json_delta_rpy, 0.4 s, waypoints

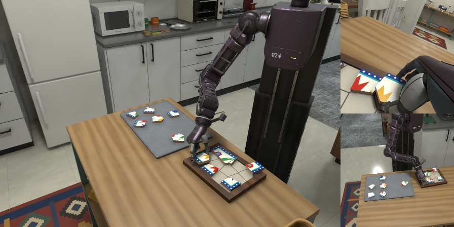R 478 -144 49, 15 36 -92, 92 -39 0, 33, tips 13 9 104, 12 71 105, 5 38 52, -8 36 47, -18 35 43. Base. Camera 1174 198 683, -71 -49 -50, -56 83 -2

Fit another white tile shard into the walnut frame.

{"arm": {"position": {"x": -4.2, "y": 1.5, "z": -11.2}, "rotation": {"roll": 0.1, "pitch": 0.2, "yaw": 0.7}, "grip": 0.23, "thumb": {"thumb_x": 0.3, "thumb_y": 10.0, "thumb_z": -0.8}, "index": {"index_x": 1.5, "index_y": -9.9, "index_z": -1.2}, "middle": {"middle_x": 0.0, "middle_y": 0.0, "middle_z": -0.1}, "ring": {"ring_x": -0.1, "ring_y": 0.1, "ring_z": -0.1}, "little": {"little_x": 0.3, "little_y": 0.0, "little_z": -0.1}}, "base": {"forward": 0.0, "left": 0.1, "turn_left": 0.0}}
